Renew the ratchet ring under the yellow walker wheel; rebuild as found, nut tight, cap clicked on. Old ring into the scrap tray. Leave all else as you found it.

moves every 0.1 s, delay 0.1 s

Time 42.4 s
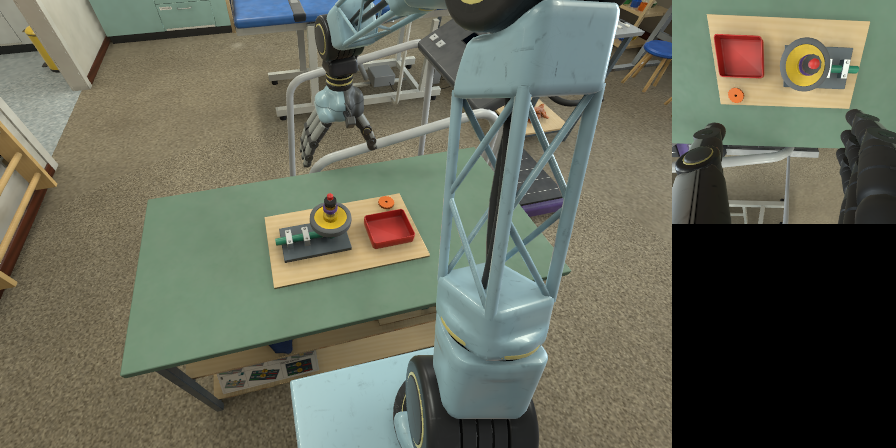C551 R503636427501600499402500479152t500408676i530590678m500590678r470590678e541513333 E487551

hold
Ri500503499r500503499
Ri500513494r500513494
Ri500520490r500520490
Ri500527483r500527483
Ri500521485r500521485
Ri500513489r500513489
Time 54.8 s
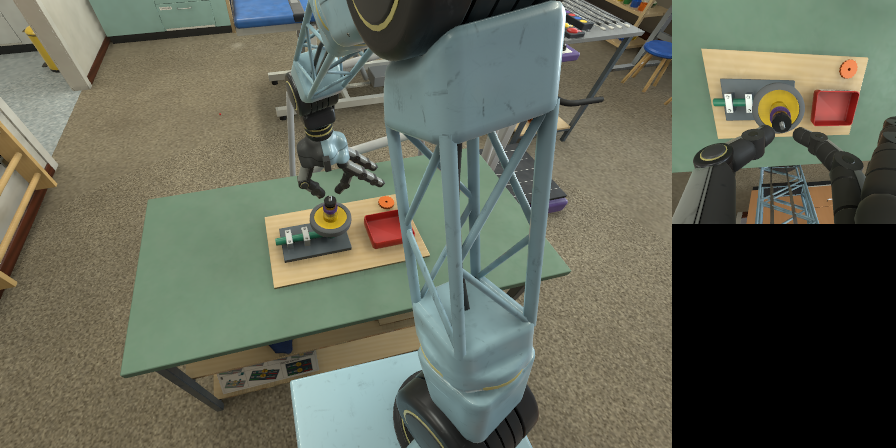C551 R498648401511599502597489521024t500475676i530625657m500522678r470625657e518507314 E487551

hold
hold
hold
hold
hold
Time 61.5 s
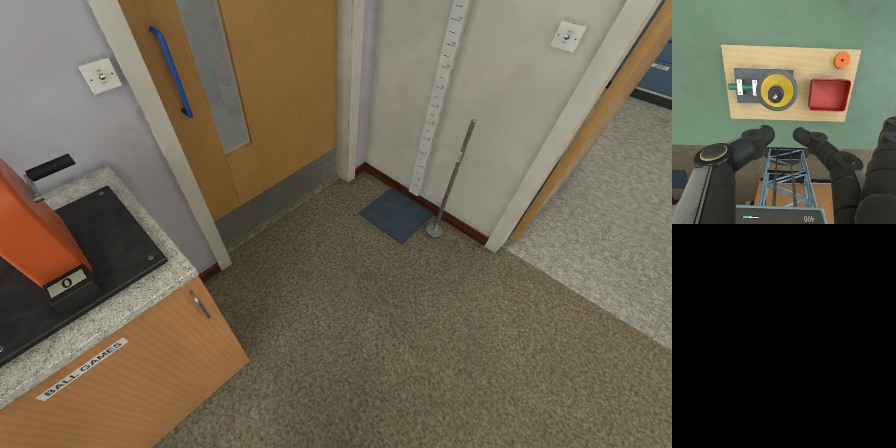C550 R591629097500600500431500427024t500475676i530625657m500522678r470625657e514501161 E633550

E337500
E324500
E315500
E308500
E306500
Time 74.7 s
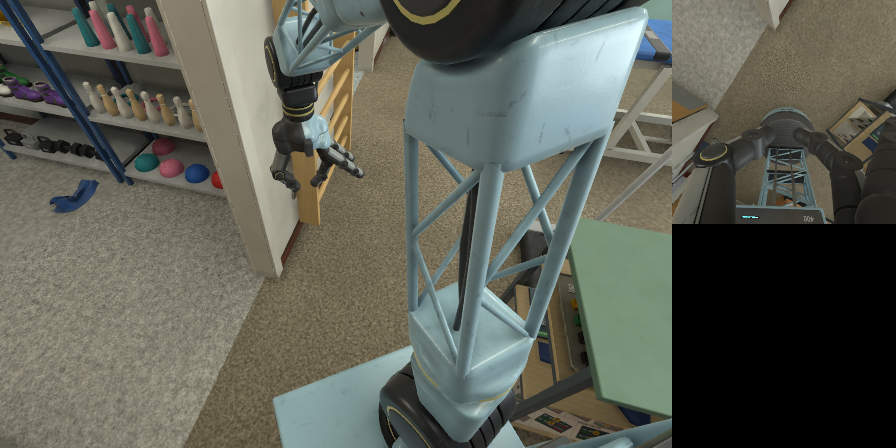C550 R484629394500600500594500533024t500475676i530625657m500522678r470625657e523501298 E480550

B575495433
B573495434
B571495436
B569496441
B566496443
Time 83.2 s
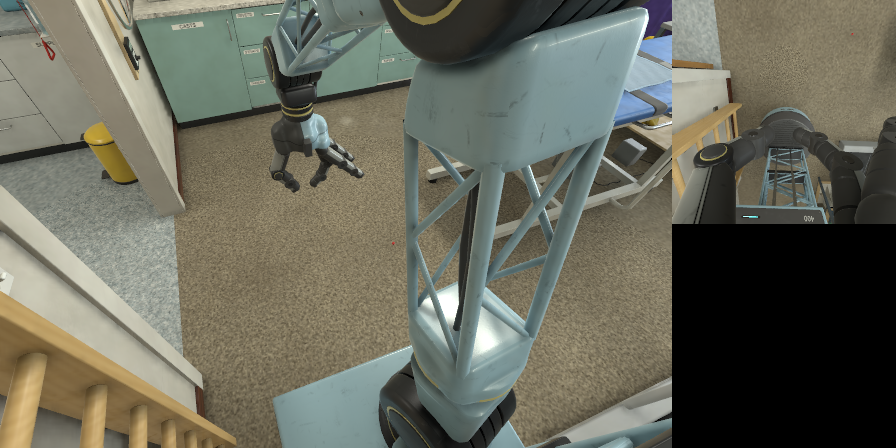C550 R483629394500600500594500533024t500475676i530625657m500522678r470625657e522501302 E480550

B522500484
B531500478
B540499471
R501500501 B547499465
B554498461
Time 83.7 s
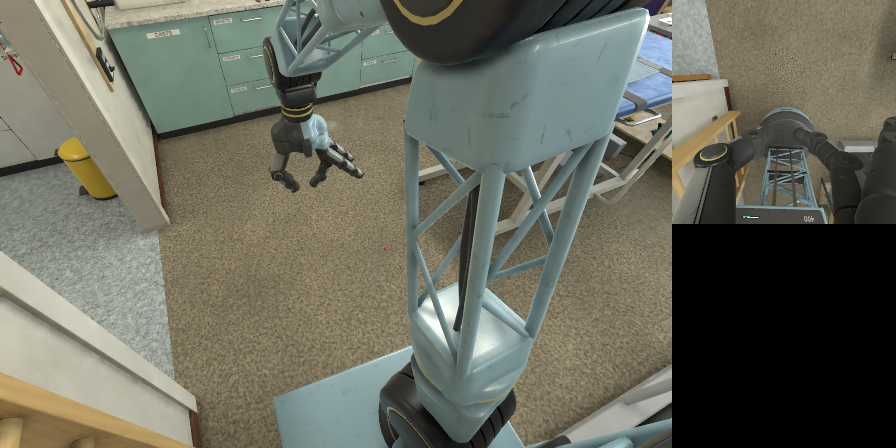C550 R483629394500600500594500533024t500475676i530625657m500522678r470625657e523501300 E480550

B560498457
B566497452
B571497450
B574496448
B575496447
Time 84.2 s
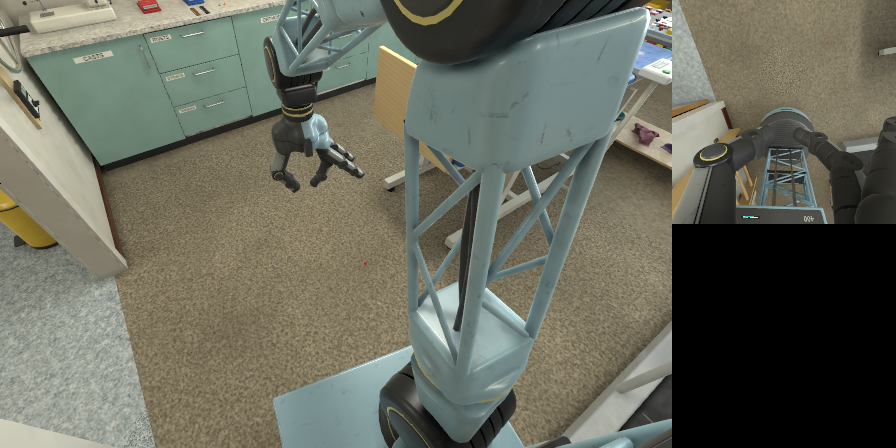C550 R484629394500600500594500533024t500475676i530625657m500522678r470625657e523501298 E480550

R501500500 B575496447
B575496448
B573496449
B570497451
B566497455
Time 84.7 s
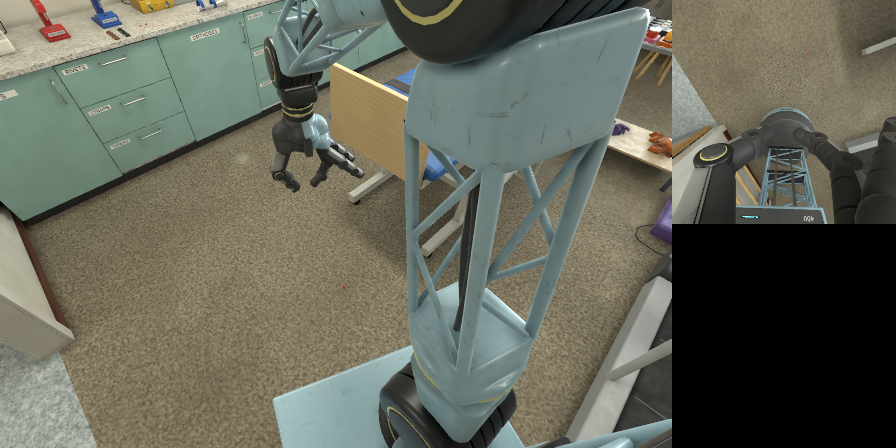C550 R484629394500600500594500533024t500475676i530625657m500522678r470625657e523501298 E480550

B561497457
B554498461
B547498468
B539499472
B531499478
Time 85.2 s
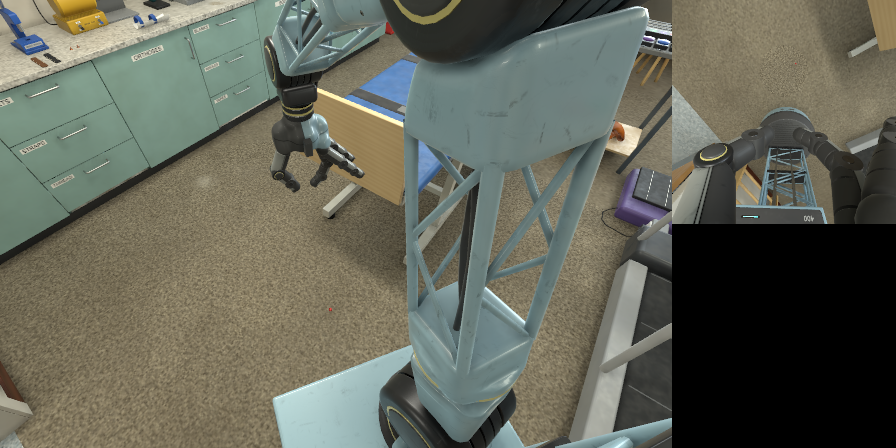C550 R484629394500600500594500533024t500475676i530625657m500522678r470625657e523501300 E480550

B522499485
R499499498 B512499491
hold
hold
hold
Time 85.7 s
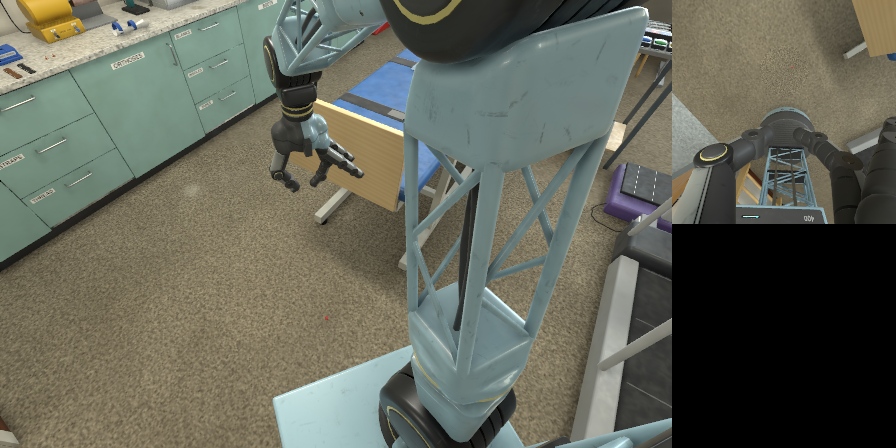C550 R483629394500600500594500533024t500475676i530625657m500522678r470625657e522501302 E480550

hold
hold
hold
hold
hold
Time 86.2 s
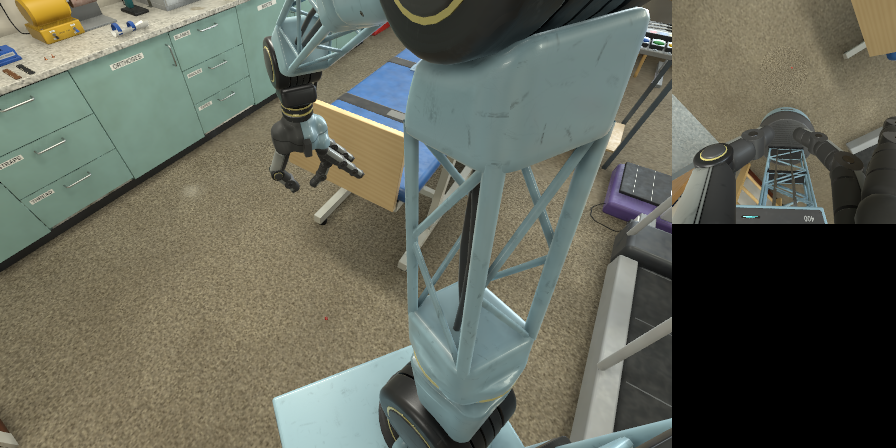C550 R483629394500600500594500533024t500475676i530625657m500522678r470625657e522501302 E480550

R500501500
R500504500e500504500
R500508500e500509500
R500512500e500513499
R500514500e500515500
R500518500e501518500
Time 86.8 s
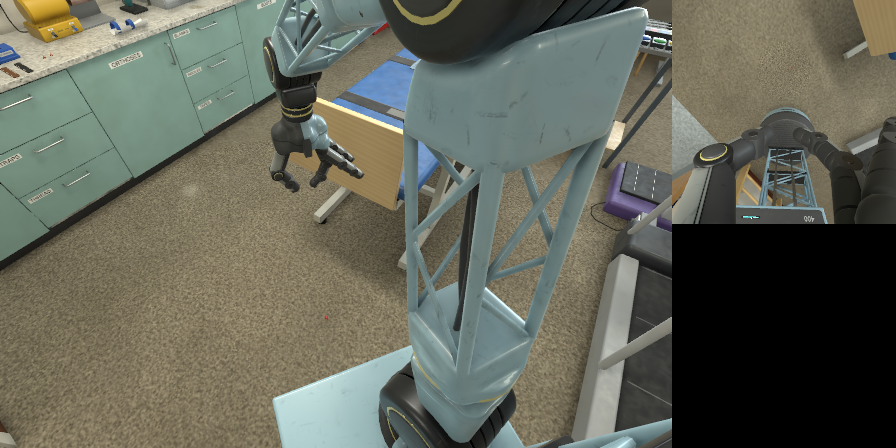C550 R483629394500600500594500533024t500475676i530625657m500522678r470625657e522501302 E480550

R500521500e500521500
R501524500e499523500
R500526500e499523501
R500527500e499523502
R500525500e499523501
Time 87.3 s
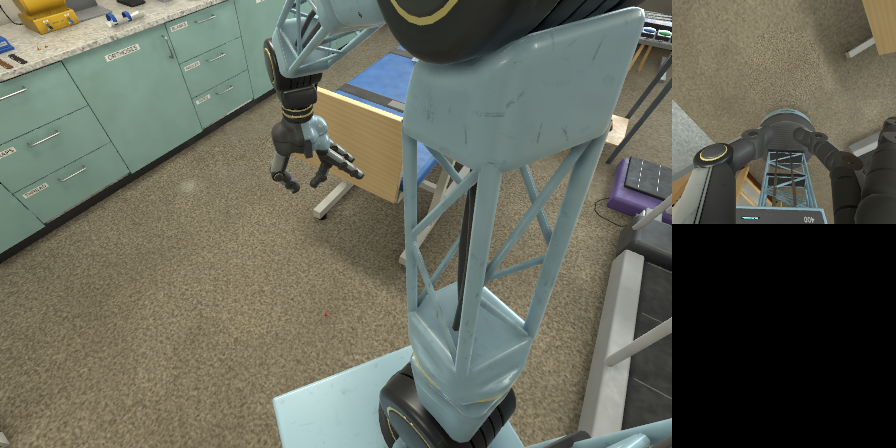C550 R483630394500600500594500533024t500475676i530625657m500522678r470625657e522501303 E480550

R500522500e500522500
R500521499e501522499
R500521500e501522499
R501522500e500523500
R500523500e500522500
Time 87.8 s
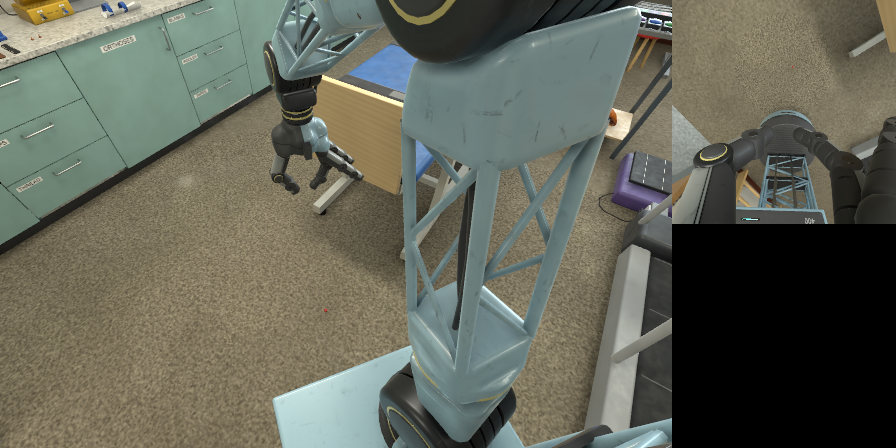C550 R483631393500600500594500533024t500475676i530625657m500522678r470625657e522502303 E480550

R500522500e500522500
R500522500e500522500
R500521500e500522500
R500521500e500522500
R500522500e500522500
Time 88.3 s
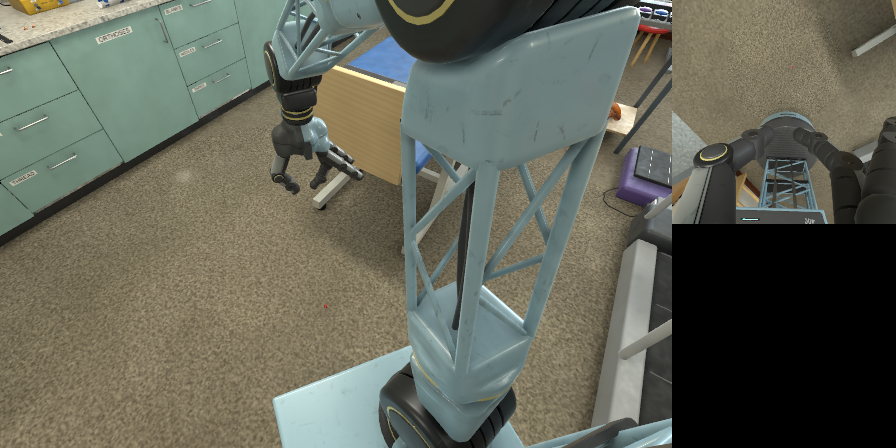C550 R483631394500600500594500533024t500475676i530625657m500522678r470625657e522502303 E480550

R501523500e500522500
R500522500e500522500
R500521500e500522499
R500522500e500522500
R500523500e500522500
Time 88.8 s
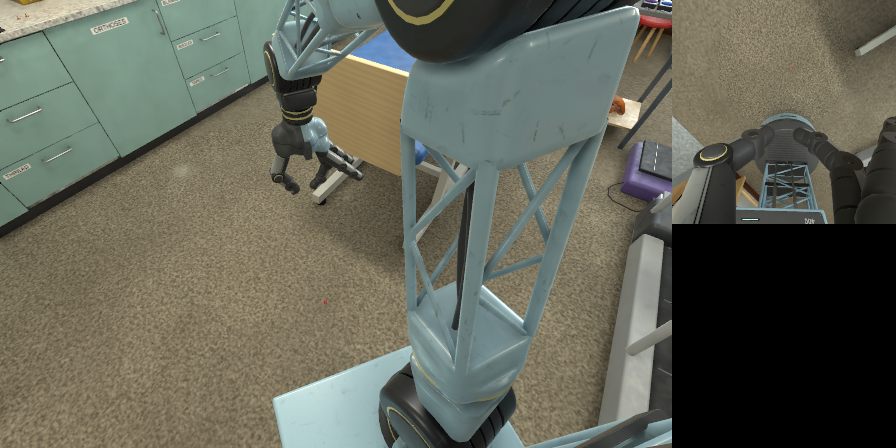C550 R483631394500600500594500533024t500475676i530625657m500522678r470625657e522502303 E480550

R500522500e500522500
R500521500e501522499
R500522500e500522500
R500522500e500522500
R500521500e500522500
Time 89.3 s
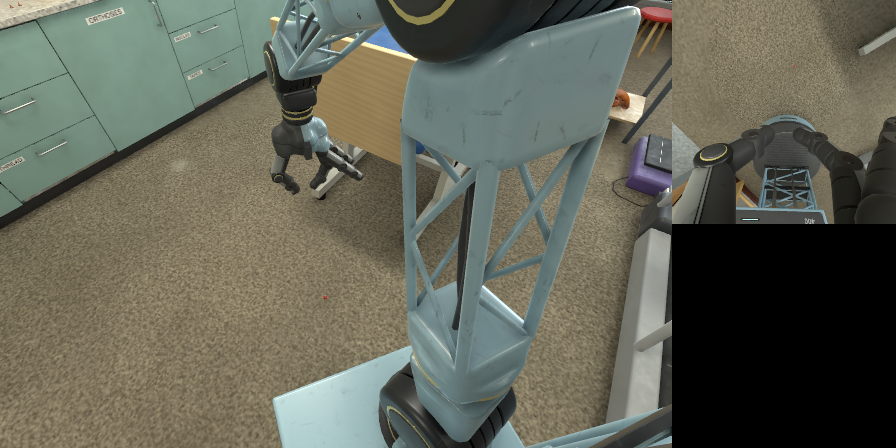C550 R483631394500600500594500533024t500475676i530625657m500522678r470625657e522503303 E480550

R500522500e500522500
R501521500e500522500
R501522500e500522500
R500521500e500522500
R499523500e500522500
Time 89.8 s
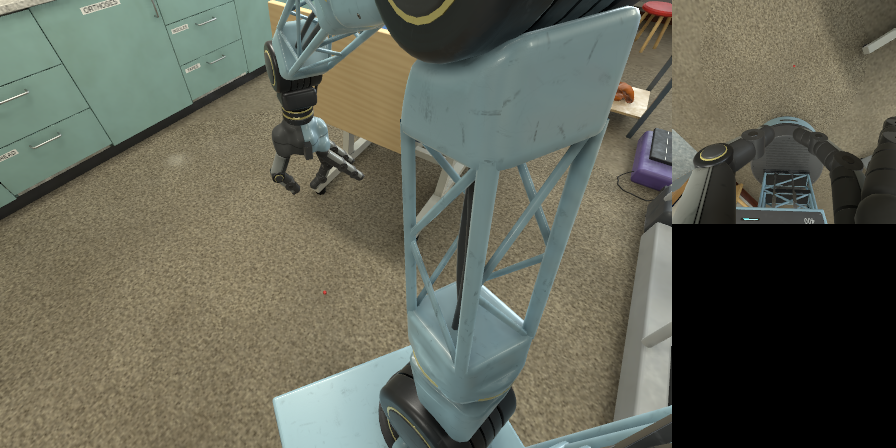C550 R484631394500600500594500533024t500475676i530625657m500522678r470625657e522502303 E480550

R500522500e500522500
R501521500e501522499
R500521500e501522499
R500523500e500522500
R500522500e500522500
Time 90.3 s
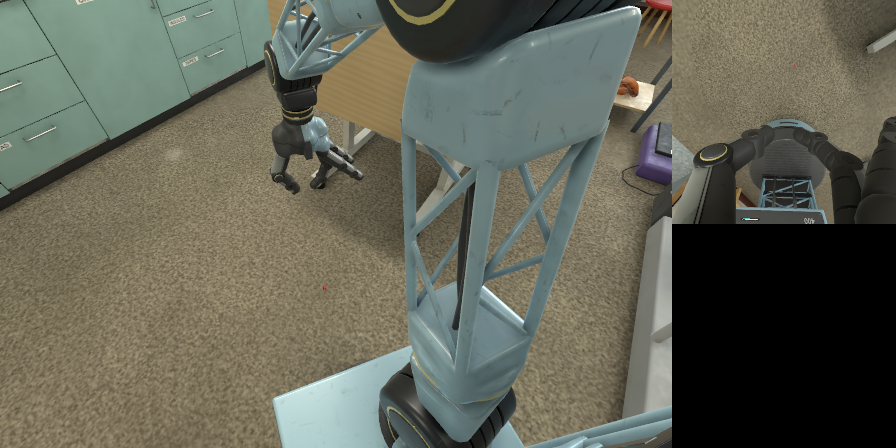C550 R483630394500600500594500533024t500475676i530625657m500522678r470625657e522502303 E480550

R500521500e500522499
R500521500e500522499
R500522500e500522500
R500520499e501522499
R500517499e502522498
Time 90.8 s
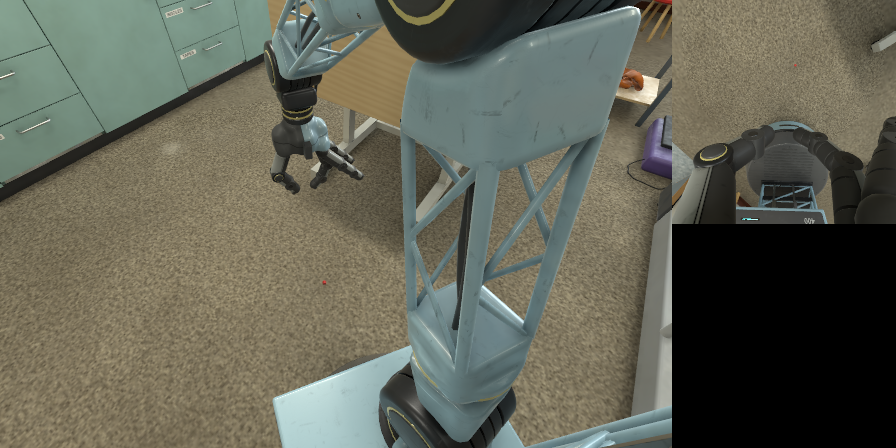C550 R483630394500600500594500533024t500475676i530625657m500522678r470625657e522502303 E480550

R500513500e502518498
R500510501e501512499
R500506500e500506500
hold
hold
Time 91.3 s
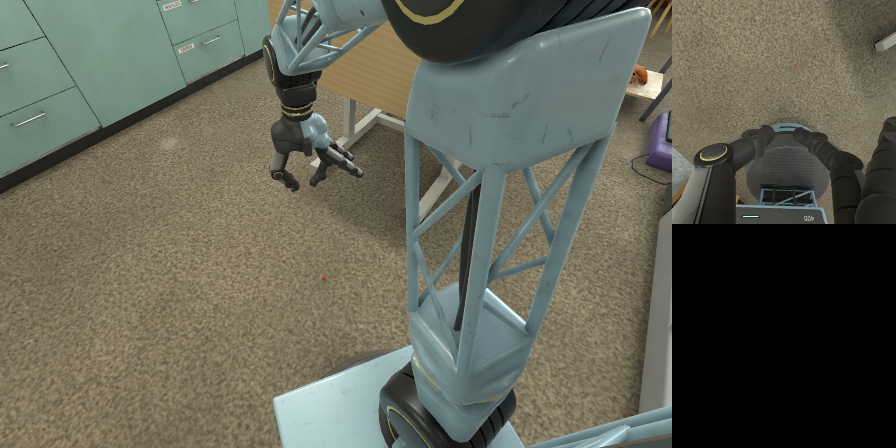C550 R483629394500600500594500533024t500475676i530625657m500522678r470625657e523501302 E480550

R500502501
R500509500t500497500m500504500
R500519500
R501531500m500503500
R501541501
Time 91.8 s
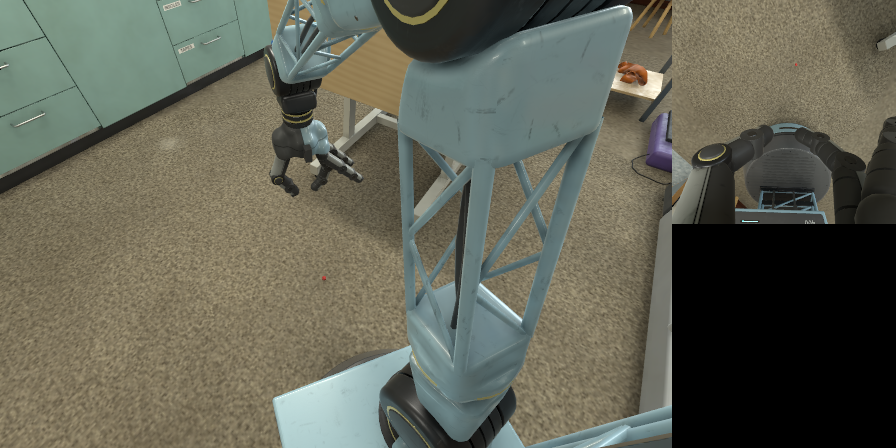C550 R483634393500600500594500533029t500473676i530625657m500525678r470625657e521502304 E480550

R500549500t500499500
R500555500
R500557500
R500558500
R500557499
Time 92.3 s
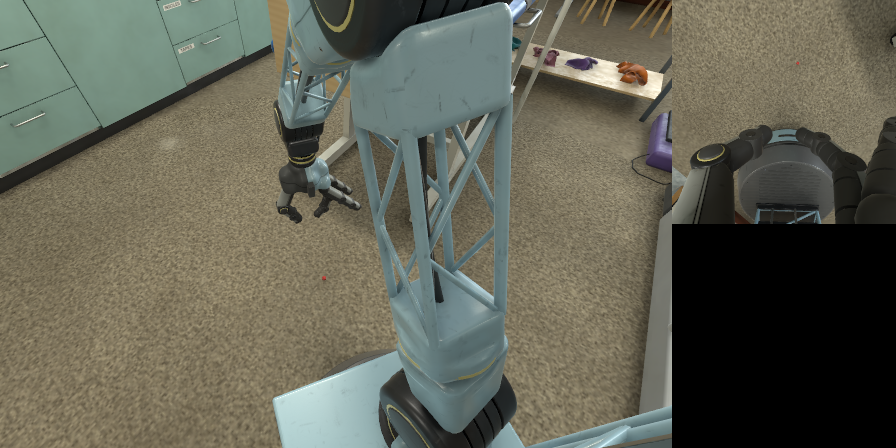C550 R483660394500600499594500533031t500472676i530625657m500526678r470625657e512507317 E480550

R500558500
R501557501
R501557503
R501556508
R502556513
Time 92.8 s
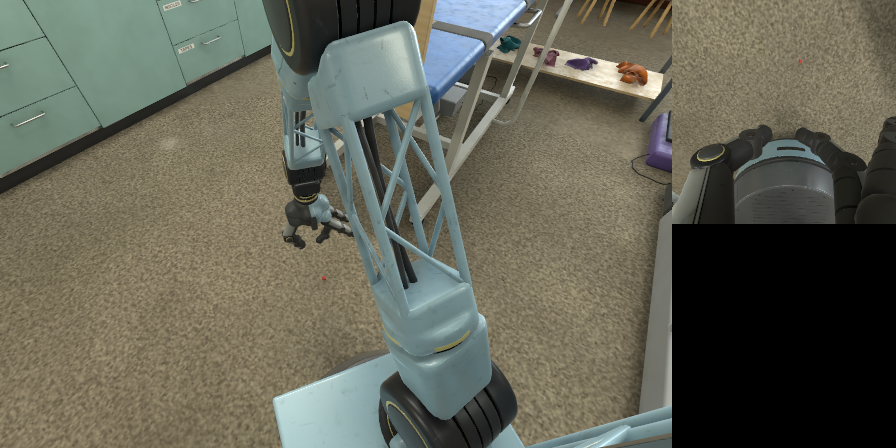C550 R484689394500600499594500533031t500472676i530625657m500526678r470625657e501519336 E480550

R502555517
R504553521
R504550527
R505548530
R505547532
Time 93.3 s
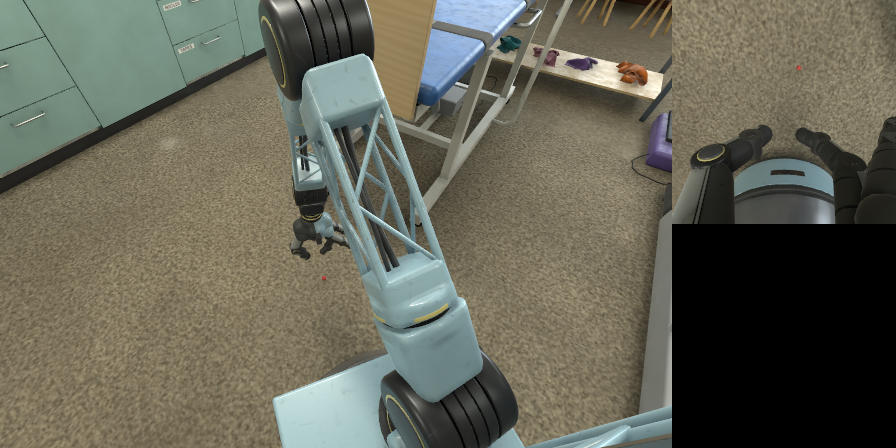C550 R485716405500600499594500533031t500472676i530625657m500526678r470625657e495538359 E480550

R505547532
R505547533
R505547532
R504548530
R504550527e505548528
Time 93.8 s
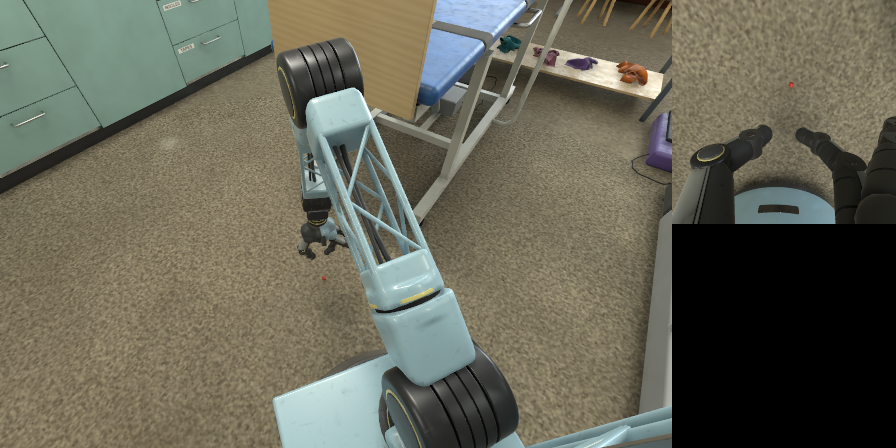C550 R487740421500600499594500533031t500472676i530625657m500526678r470625657e495561378 E480550

R503552522e505550526
R502554517
R502554512
R501554508
R501547504
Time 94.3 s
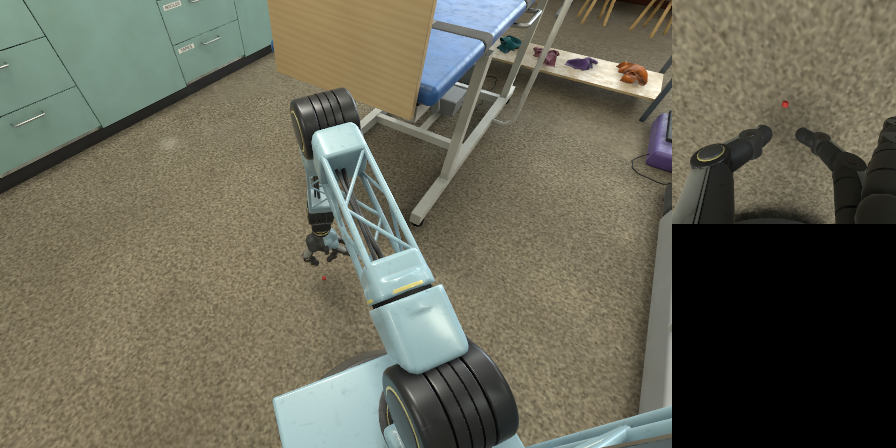C550 R489767430500600499594500533031t500472676i530625657m500526678r470625657e496588390 E480550

R500540501
R500527500
R500517500
R500507500
R500504500501500500500
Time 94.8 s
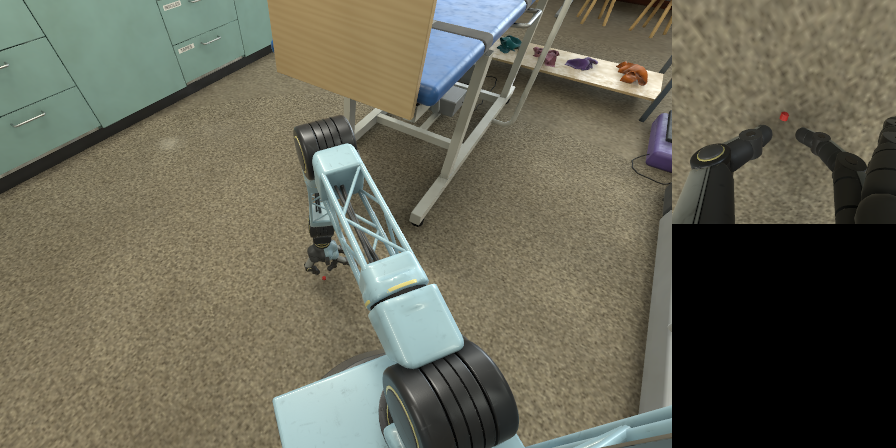C550 R489783431500600499594500533031t500472676i530625657m500526678r470625657e495604394 E480550

hold
R500501500
hold
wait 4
R500504501493504498500
R500508503487507496500
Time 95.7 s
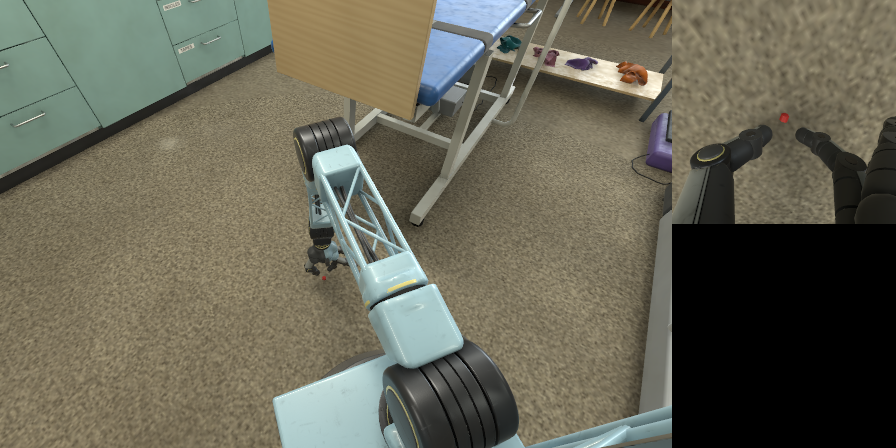C550 R489784431500600500594500533031t500472676i530625657m500526678r470625657e495605394 E480550

R500510503483509495500
R500508503482509496500
R500509503482510496500
R501510504482510497500
R501511503481510498500
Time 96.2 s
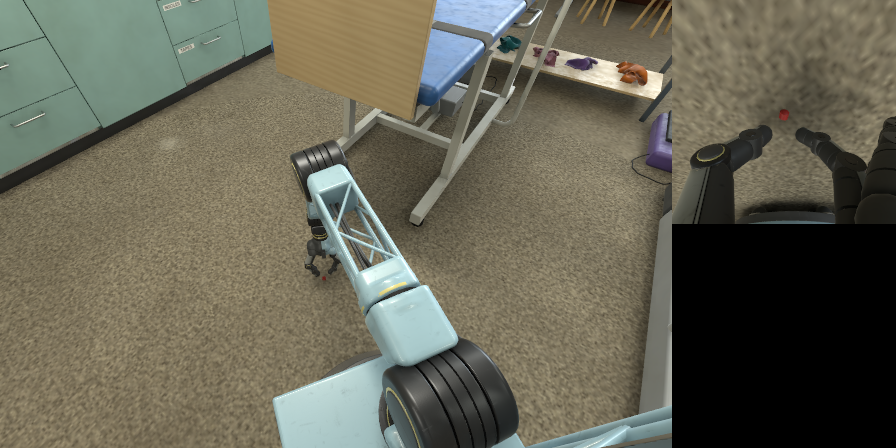C550 R489788432505595470599500517031t500472676i530625657m500526678r470625657e493621395 E480550

R502510503481509498500
R500510502483508499500
R501509502485508500500
R501507501490505500500
hold
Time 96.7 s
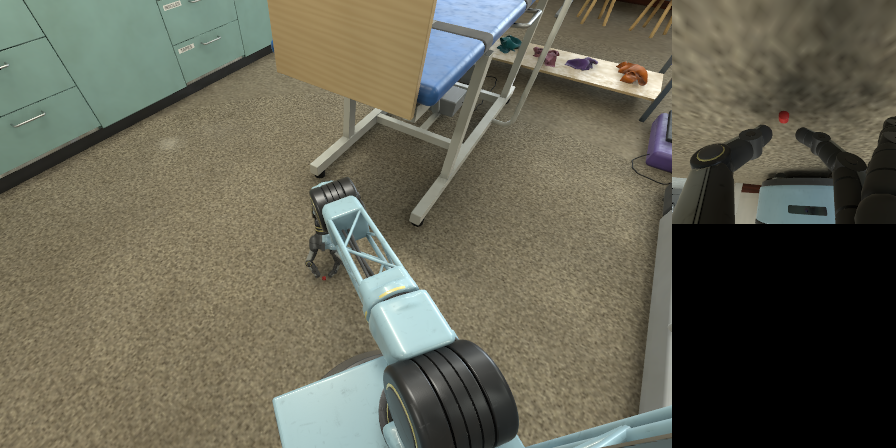C550 R490792433501582443600500501031t500472676i530625657m500526678r470625657e501649395 E480550

R499500500499501501500
hold
hold
hold
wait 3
R500505501500497500500
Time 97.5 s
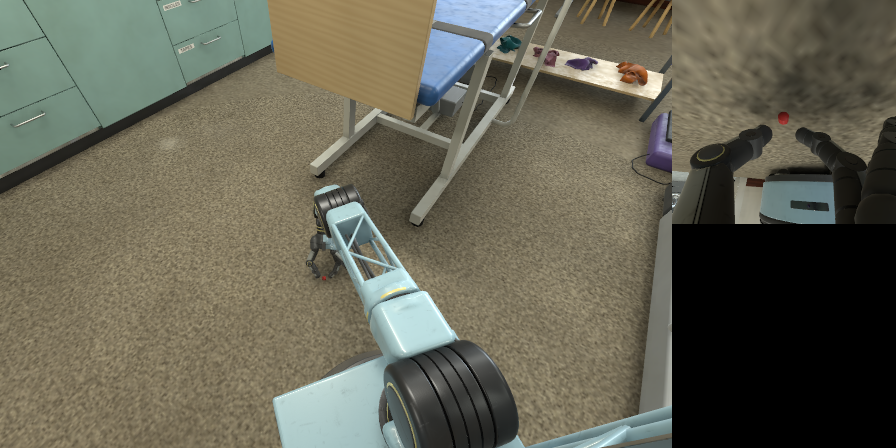C550 R490793433500581441600500500031t500472676i530625657m500526678r470625657e504654394 E480550

R500510501500495500500
R499513499
R500510500
R500508500
R500506500
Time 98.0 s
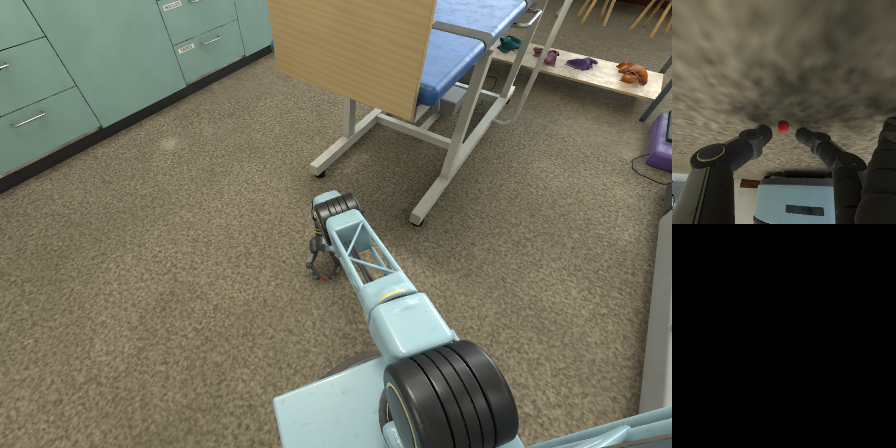C550 R489797433503581441600500505031t500472676i530625657m500526678r470625657e504661392 E480550

R500504500
R500505500
Rm500499500
Rt500499501
R500505500
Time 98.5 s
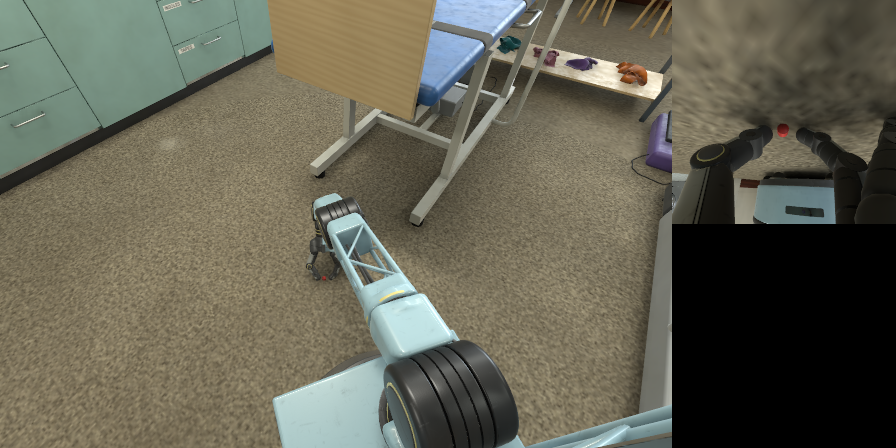C550 R489798433502581441600500505031t500472675i530625657m500527678r470625657e504663392 E480550

hold
hold
R500504500m500498500
R499502500t500498501
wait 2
Rt500501501m500497500
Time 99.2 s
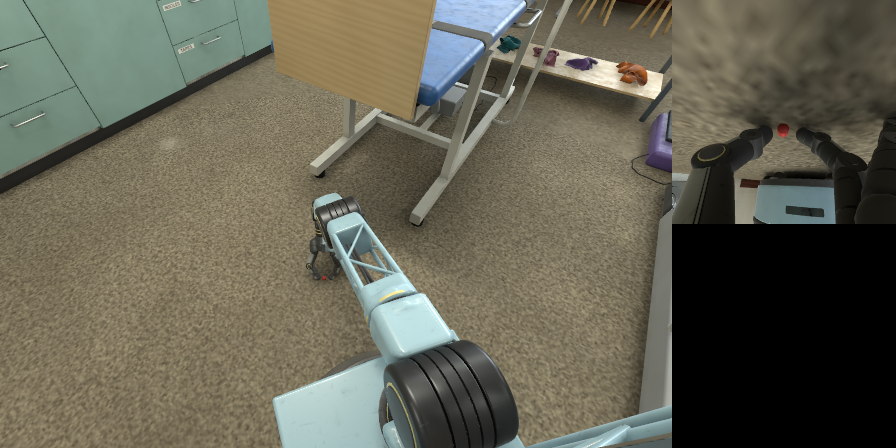C550 R489798433502581441600500505031t500473676i530625657m500527678r470625657e504662392 E480550

Rt500505500m500494499
Rm500494500
Rt500506500m500494500
Rm500495500
Rt500506500m500494500
Rt500507500m500494500
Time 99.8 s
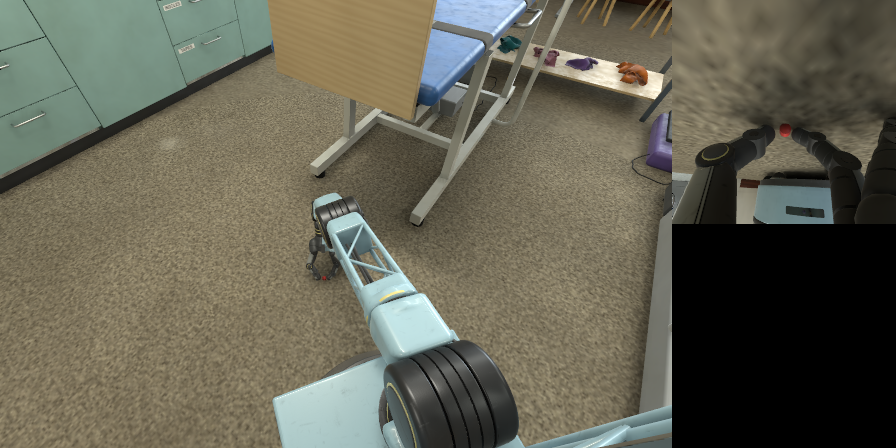C550 R489798433502581441600501505021t500476677i530625657m500520678r470625657e504662392 E480550

Rt500507499m500495500
Rt500508499m500494500
Rt500509499m500494500
Rm500494500
Rt500505498m500498499
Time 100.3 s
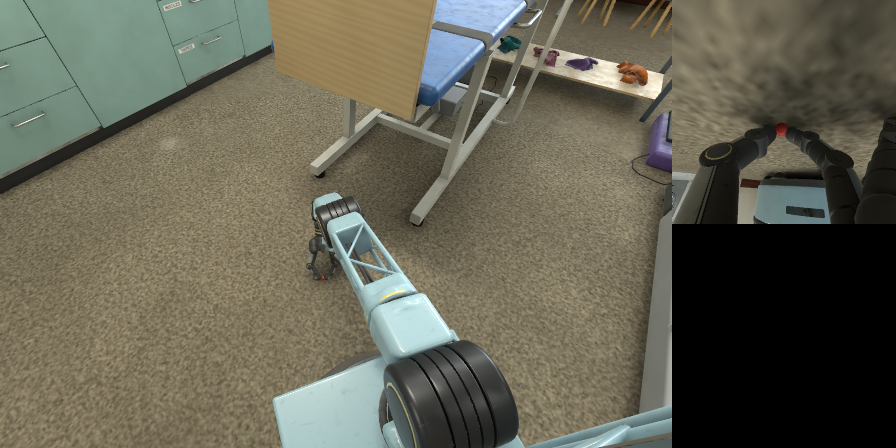C550 R488797434501581441600502505011t500478678i530625657m500512679r470625657e504662392 E480550

Rt500508496i500499501m500494497r500499501
Rt500511495i500494505m500491495r500494505
Ri500491508m500492496r500491508
Rm500493497
Rt500510497i500492506r500492506
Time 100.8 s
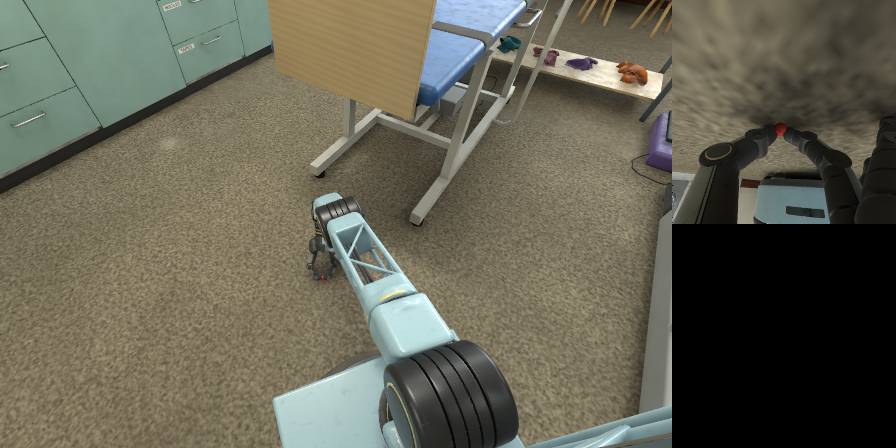C550 R489798434502581441600501505007t500479677i530621660m500509677r470620662e504662392 E480550

Ri500492506r500492506
Ri500492506r500492505
Ri500492506r500494504
R501503499
R500502499i500492506r500495503
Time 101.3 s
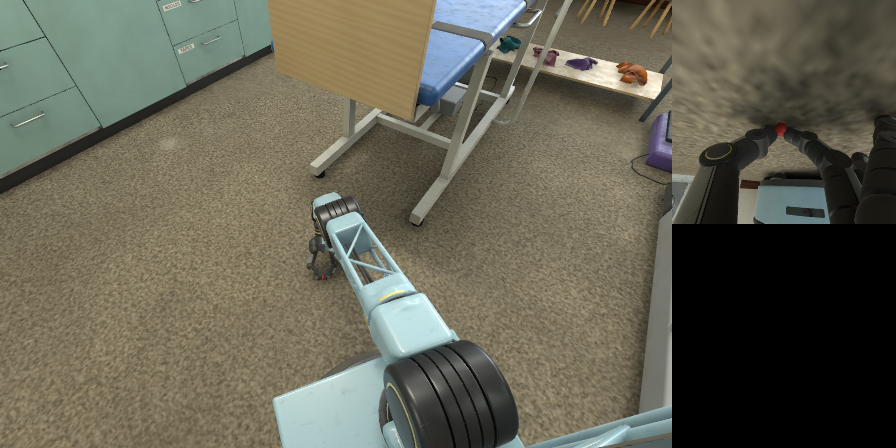C550 R489797434503581442600500505007t500479677i530618663m500509678r470608670e504662392 E480550

R501501499
R501499499
R501498498i500492506m500491496r500497501
R499498498
R499498499t500507498i500494504r500497501
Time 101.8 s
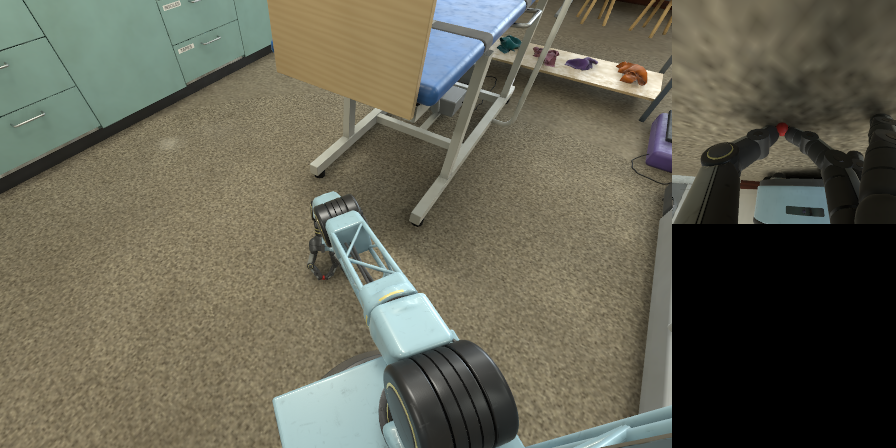C550 R489797433503581442600499505007t500481676i530614666m500511678r470602673e503661392 E480550

R499498500r500496502
R501499500r500495502
R501500500i500496503
hold
hold
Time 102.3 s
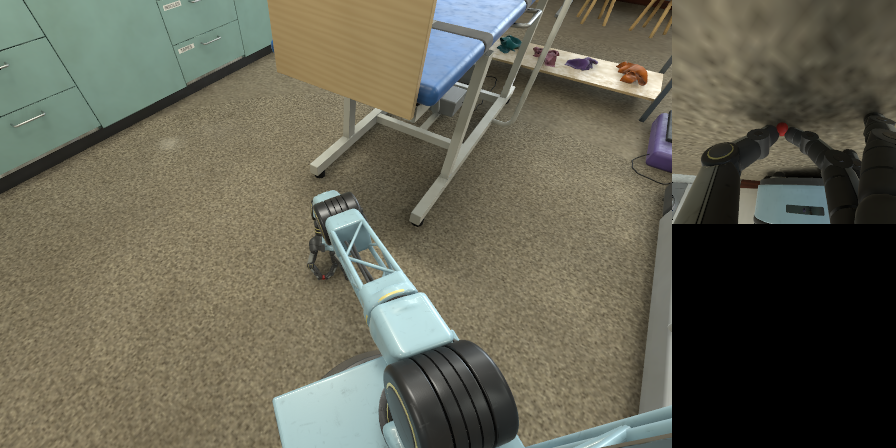C550 R489796433503581442600500505007t500481677i530609670m500511678r470596676e503659393 E480550

Ri500499500m500490496r500499500
hold
hold
R500499500i500494504
R500498500i500492505
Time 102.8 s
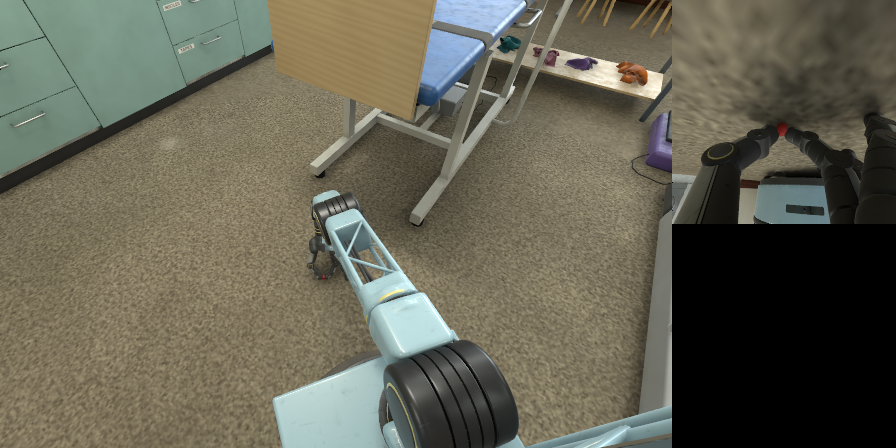C550 R489796433503581441600500505007t500481677i530609669m500511678r470594676e503659393 E480550

R500497500
R500497499i500497502
R499497500
R499496500t500506498i500499500m500491497r500501500
R500496500t500504499i500503498m500494498r500505498
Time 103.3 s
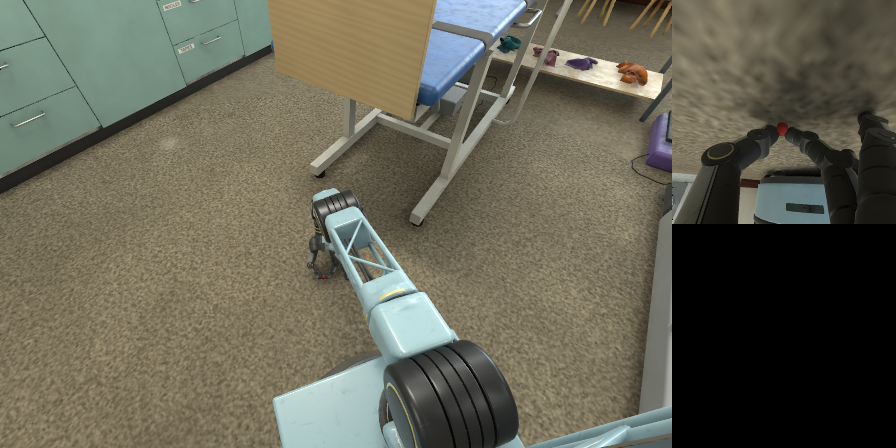C550 R489795433503581441600500505007t500481677i530603673m500511678r470594676e503657393 E480550

R500495500i500505496r500509496
R500496500i500504497m500493497r500510495
R500496501i500503498r500509495
hold
R500498500i500503498r500505497
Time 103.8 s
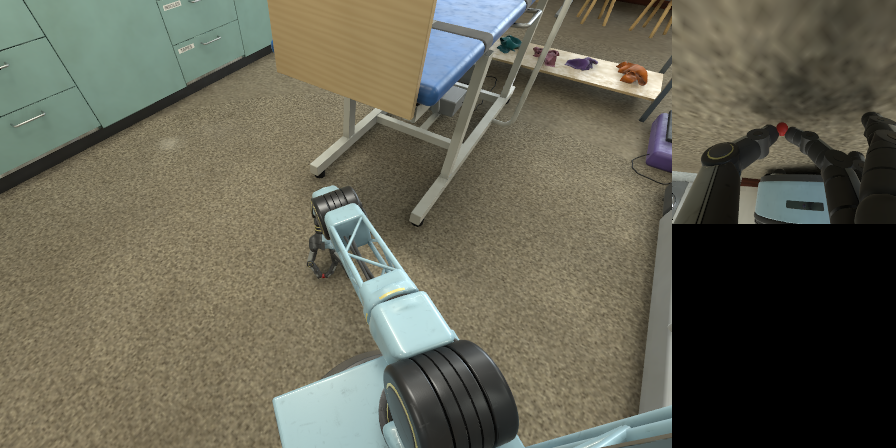C550 R489793433502581441600500505007t500481677i530607670m500511678r470605671e503655394 E480550

hold
hold
hold
R499491497503498500500
R498484493507496500500
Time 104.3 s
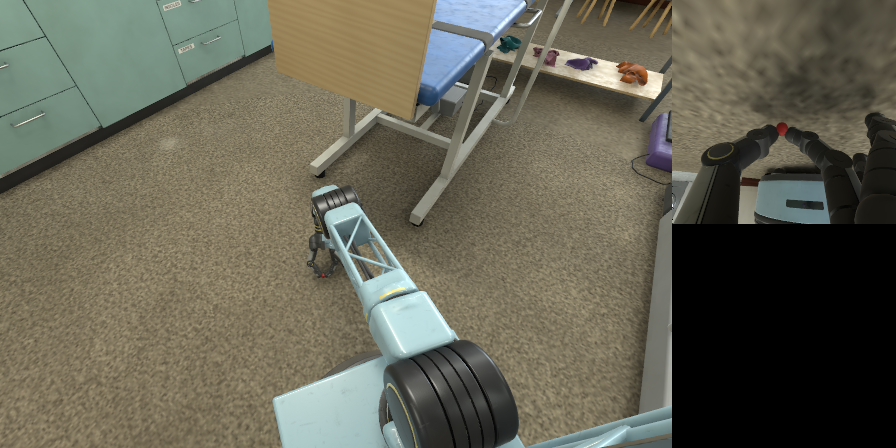C550 R489792433502581441600500505007t500481677i530610668m500511678r470610668e503654394 E480550

R496482487511495501500
R496490480512494501500
R494494476513494501500
R493496475514493501500t500505498i500499500m500492497r500499500e481450495
R493497473515493502500i500497502r500498502
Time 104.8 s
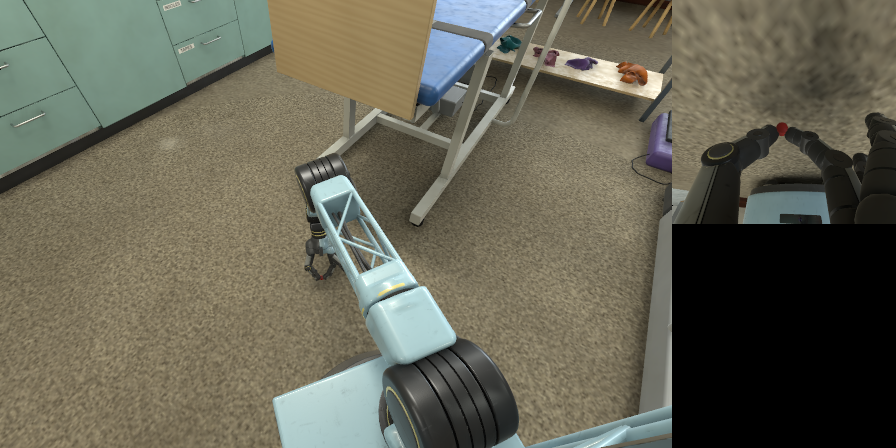C550 R487787426505590456599501513007t500481677i530610668m500511678r470610668e493628395 E480550

R494497473515493502500t500506498i500496503m500490496r500496503
R493498473514494502500t500507497i500494504r500493504
R493498473514494503500t500506498i500493504r500495503
R494498474514493504500t500505498i500496502m500491496r500496502
R494498473514493504500i500498501r500497501
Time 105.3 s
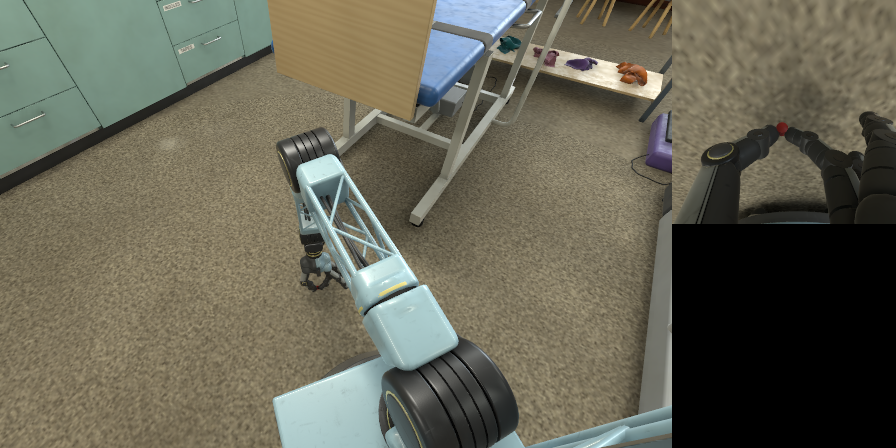C550 R484787414505598479597500524007t500481677i530604672m500511678r470604672e486609391 E480550

R495498475511494503500t500506498i500498501m500489496r500497501
R495498478508496503500i500496502m500489495r500496502
R497499486505498502500i500495502r500496502
R498500493503499501500m500491496
R499500498t500505498i500501500m500493497r500501500
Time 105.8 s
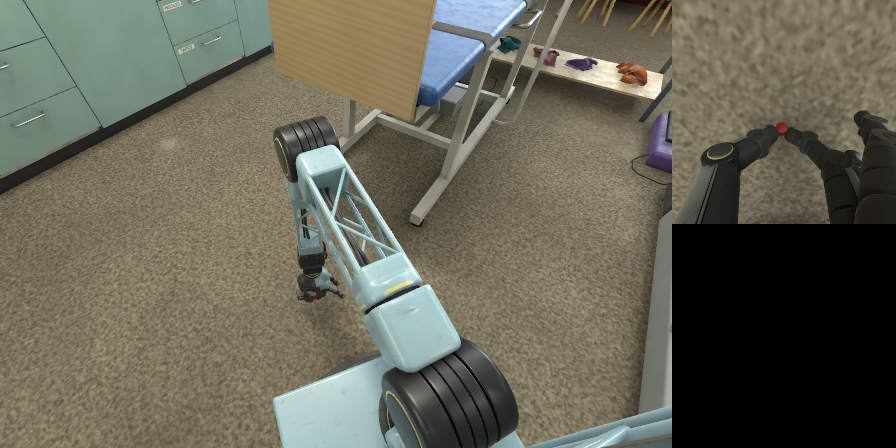C550 R481786402500600499594500534006t500481677i530598675m500510678r470598675e486602390 E480550

Rt500504499i500506497m500495498r500506497
Ri500509496m500494498r500508496
R500500500i500508495r500508495
Ri500506496r500507496
hold
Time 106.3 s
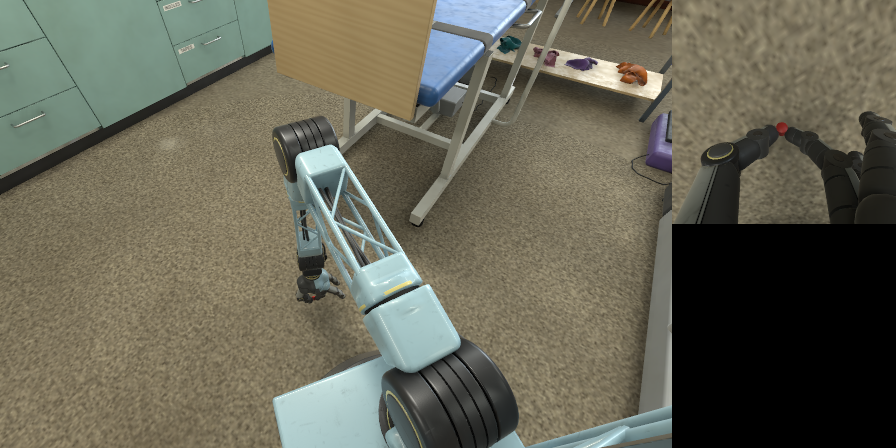C550 R481786401500600500594500534007t500480677i530605671m500511678r470605671e486602390 E480550

Ri500503498r500503498
hold
hold
R500491500
R500481499
R500469499
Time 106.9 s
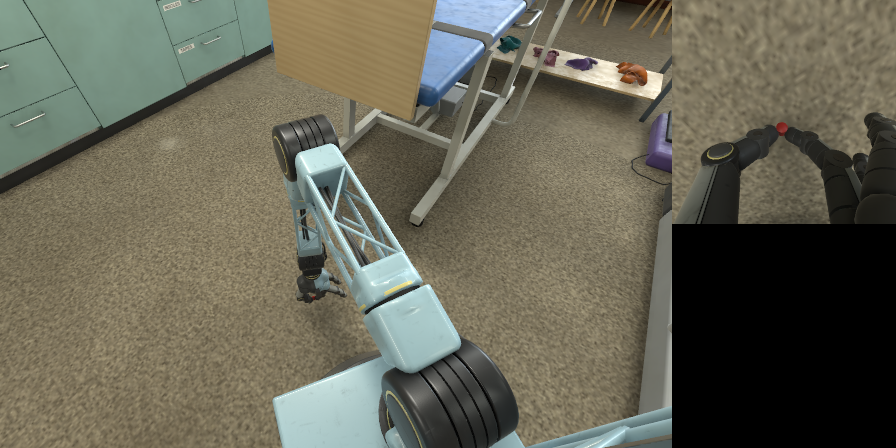C550 R481784401500600500594500534007t500480677i530609668m500511678r470610668e486601389 E480550

R501463498
R501452498
R501445498
R501441498t500505498m500492497
R501441498i500499501r500498501
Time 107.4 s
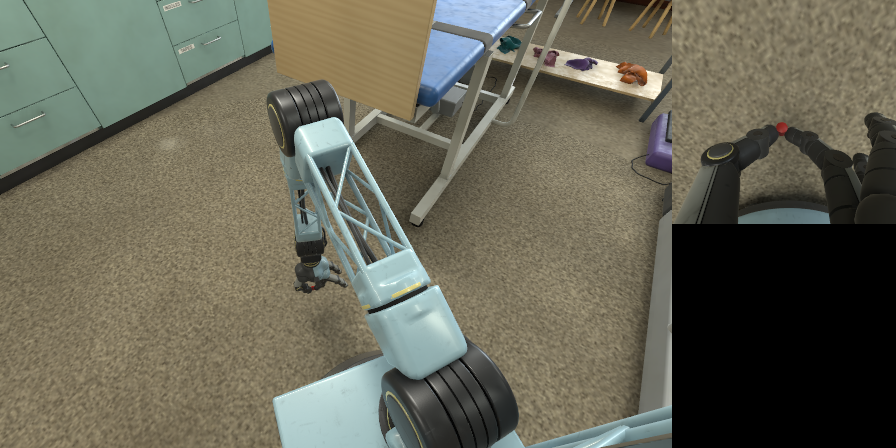C550 R481761400500600501594500534007t500480677i530609668m500511678r470610668e487581384 E480550

R501440497t500506498i500496502m500491496r500496503
R500439497i500494504m500490496r500494504
R500439497t500507497i500492504m500489495r500492504
R500440497i500493504r500493504
R501440498i500493504r500493503e510453462
